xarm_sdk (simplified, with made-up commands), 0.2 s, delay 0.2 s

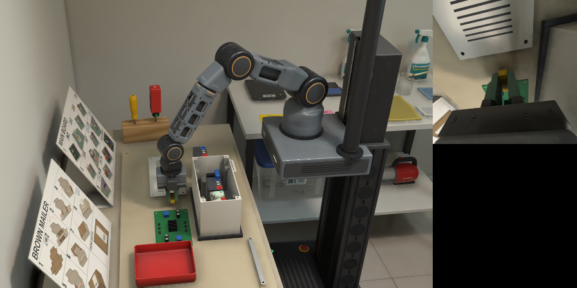R 535 158 850, 0 0 -100, -100 -1 0, 14. Base. Camera 595 1575 1920, -12 -84 -52, -99 13 2
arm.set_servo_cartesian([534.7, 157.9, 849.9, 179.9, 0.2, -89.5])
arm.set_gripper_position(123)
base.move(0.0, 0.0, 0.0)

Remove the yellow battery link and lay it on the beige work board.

arm.set_servo_cartesian([535.0, 158.3, 827.1, 180.1, 0.2, -89.5])
arm.set_gripper_position(0)
